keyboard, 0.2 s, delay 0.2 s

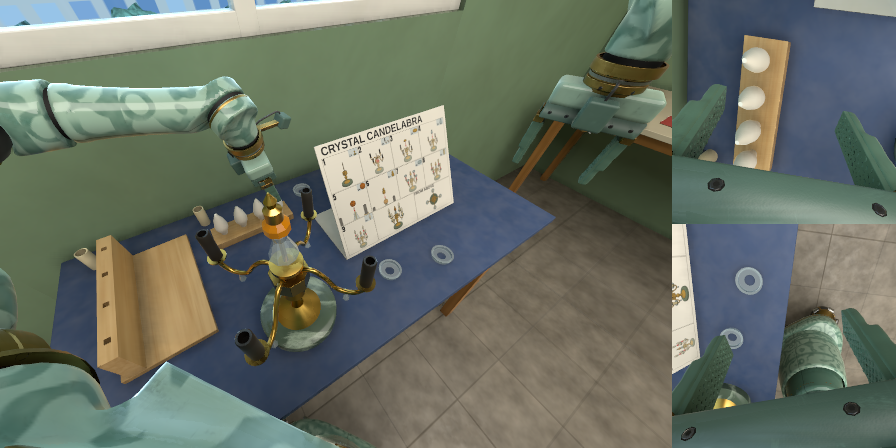R 361 241 351, 0 100 0, 79 0 -61, 87. L -160 367 463, 6 95 32, 45 26 -85, 87. Base. Head 21 48. Camera 562, 0 74 67, 100 0 0

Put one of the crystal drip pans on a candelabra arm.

L> a10 f27 w30 i2 q16 l8
